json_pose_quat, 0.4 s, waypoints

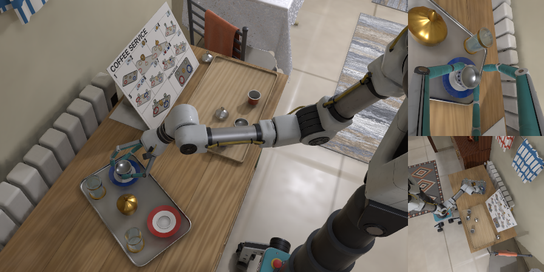R 694 -4 65, 62 37 -69, 74 -57 36, 50, tips 0 -35 199, 21 12 198, -30 18 199. Base. Camera 263 473 1049, 18 -57 -80, -93 -37 5
{"arm": {"position": [0.694, -0.004, 0.065], "rotation": [0.002, -0.793, -0.465, -0.394], "gripper": 0.050, "thumb": [0.000, -0.035, 0.199], "index": [0.021, 0.012, 0.198], "middle": [-0.030, 0.018, 0.199]}, "base": [0.000, 0.000, 0.000]}

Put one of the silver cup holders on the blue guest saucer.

{"arm": {"position": [0.694, -0.004, 0.064], "gripper": 0.066, "thumb": [0.000, -0.044, 0.199], "index": [0.032, 0.019, 0.199], "middle": [-0.037, 0.021, 0.200]}}
